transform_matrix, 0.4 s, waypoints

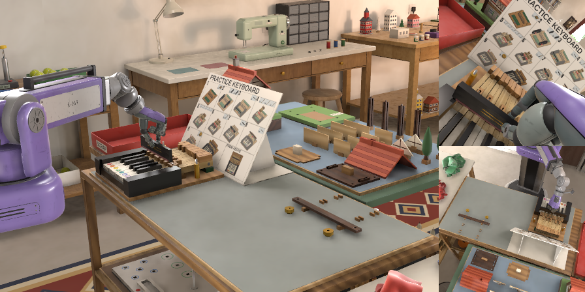R 524 360 126, 0 -2 -100, 100 6 0, 0, tips 16 41 122, 16 60 122, 7 32 70, -8 28 64, -17 31 56. Base. Camera -86 -1384 714, 41 86 -31, 90 -44 -4
matrix: -0.063 0.998 0.000 0.524 0.998 0.063 -0.017 0.360 -0.017 -0.001 -1.000 0.126; gripper: 0.000; thumb: 0.016 0.041 0.122; index: 0.016 0.060 0.122; middle: 0.007 0.032 0.070; ring: -0.008 0.028 0.064; little: -0.017 0.031 0.056
base: 0.000 0.000 0.000

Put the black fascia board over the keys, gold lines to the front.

matrix: -0.063 0.998 0.000 0.523 0.998 0.063 -0.016 0.361 -0.016 -0.001 -1.000 0.117; gripper: 0.001; thumb: 0.018 0.058 0.114; index: 0.018 0.049 0.119; middle: 0.007 0.032 0.069; ring: -0.009 0.029 0.063; little: -0.016 0.031 0.057
